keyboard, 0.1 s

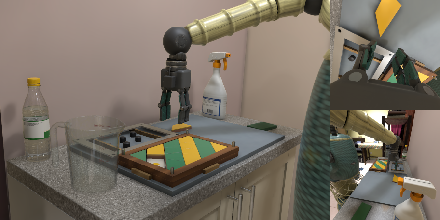R 37 256 1026, 0 100 -2, 85 -1 -52, 53. Camera 339, 1 23 97, 100 -3 0

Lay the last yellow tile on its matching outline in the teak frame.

> d5 f1 w22 e3
